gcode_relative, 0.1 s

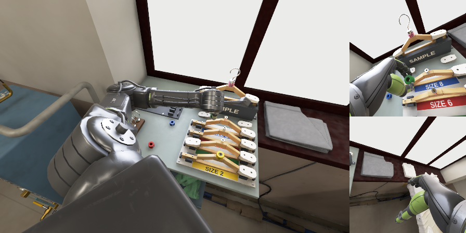R 578 -113 399, 0 0 -100, 100 0 0, 96, tips 15 -12 123, 21 106 124, 4 106 125, -13 107 122, -28 104 102. L 481 341 141, 17 -4 -98, -67 -74 -9, 20, tips 15 -30 124, 24 -65 125, 6 -64 125, -10 -42 56, -22 -42 51. Base. Head 54 48. Camera 70 66 640, 39 54 -74, 81 -59 0

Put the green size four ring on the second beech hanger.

T1 G91 G1 X-0.4 Y0.2 Z0.2
T2 G91 G1 X-13.4 Y-20.2 Z3.0 A-0.8 B-1.6 C-6.6 S5.0
